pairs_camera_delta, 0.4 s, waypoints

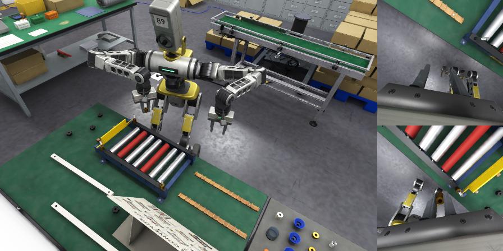R -221 -81 1206, -5 70 71, -92 24 -31, 17. L 141 23 1127, -6 70 71, -96 -23 15, 48. Base. Camera 997, 5 -70 -71

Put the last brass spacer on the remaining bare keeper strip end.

R: position x=-2 y=+0 z=+0 rotation rx=+0.0 ry=+0.1 rz=-0.1 grip=-17 | L: position x=-3 y=+1 z=-1 rotation rx=+0.1 ry=+0.2 rz=-0.1 | base forward=-22 left=-1 turn_left=+3.4
